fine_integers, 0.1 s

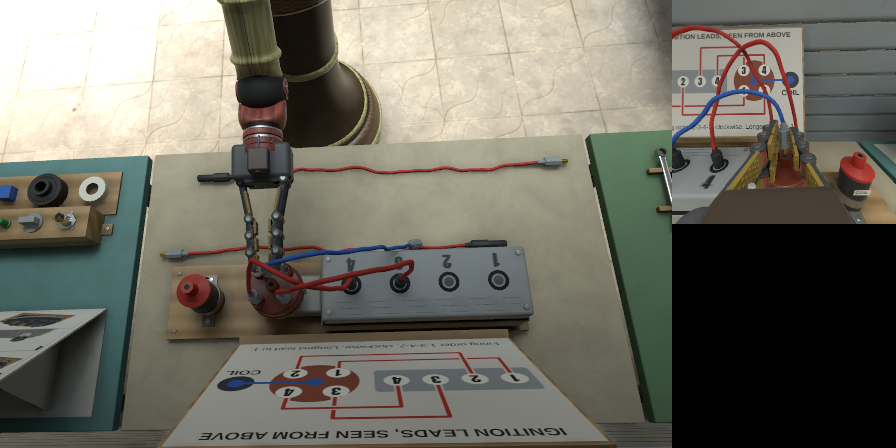R 823 -222 194, 95 -28 -16, -27 -96 2, 17. Camera 1055 -133 882, -34 4 -94, 31 95 -7
82294,-22200,19434,22347,-2893,18927,1675

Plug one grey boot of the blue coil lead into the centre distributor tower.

83434,-22638,18687,21790,-3132,19595,0
